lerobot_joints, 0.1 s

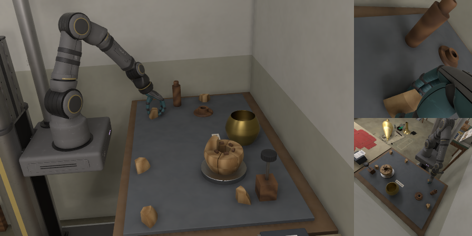R joints -58 17 -16 125 -26 18 55, 360 251 32, -21 -3 -98, 96 19 -21, 34, tips 13 16 105, 18 62 106, 3 62 106. Torso joints 459. Base. Camera 415 -1100 694, 3 89 -46, 100 -6 -5
{"j1.pos": -58.1, "j2.pos": 17.4, "j3.pos": -16.2, "j4.pos": 124.9, "j5.pos": -25.5, "j6.pos": 18.5, "j7.pos": 55.2, "grip.pos": 42, "thumb_x.pos": 13.0, "thumb_y.pos": 15.6, "thumb_z.pos": 104.8, "index_x.pos": 17.5, "index_y.pos": 62.0, "index_z.pos": 105.8, "middle_x.pos": 3.2, "middle_y.pos": 61.8, "middle_z.pos": 105.7, "t1.pos": 459.3, "forward.pos": 0.0, "left.pos": 0.0, "turn_left.pos": 0.0}

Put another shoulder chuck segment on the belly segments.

{"j1.pos": -58.2, "j2.pos": 17.4, "j3.pos": -16.2, "j4.pos": 124.9, "j5.pos": -25.6, "j6.pos": 18.4, "j7.pos": 55.3, "grip.pos": 21, "thumb_x.pos": 13.0, "thumb_y.pos": 18.0, "thumb_z.pos": 104.8, "index_x.pos": 17.5, "index_y.pos": 56.7, "index_z.pos": 105.8, "middle_x.pos": 3.2, "middle_y.pos": 55.8, "middle_z.pos": 105.8, "t1.pos": 459.3, "forward.pos": 0.0, "left.pos": 0.0, "turn_left.pos": 0.0}
